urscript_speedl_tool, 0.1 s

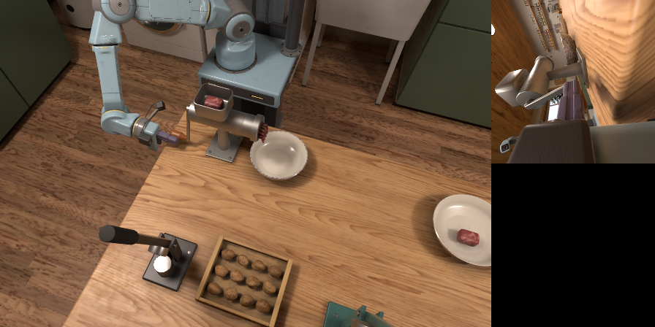R -219 918 654, 93 12 -34, -11 99 4, 0. Base. Camera 959, 0 85 53, 100 0 0

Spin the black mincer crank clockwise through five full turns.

speedl(in_tool([-0.236, 0.008, 0.001, 0.00, 0.00, 0.00]), a=5)
rq_move(255)
set_base([0.000, 0.000, 0.00])
